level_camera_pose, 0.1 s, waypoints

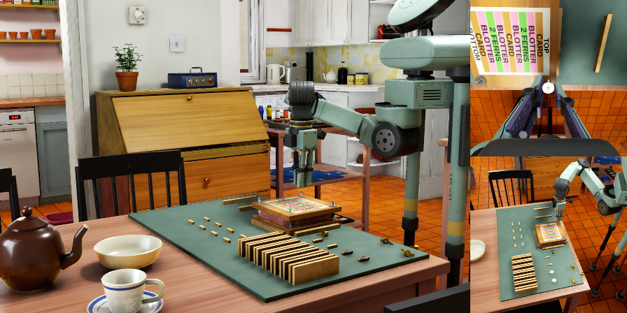R 181 336 1589, 0 100 0, -52 -1 85, 19. Base. Camera 1199, 0 16 99, 100 2 0
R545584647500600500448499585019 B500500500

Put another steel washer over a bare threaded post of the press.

R545585647500600500448500585014
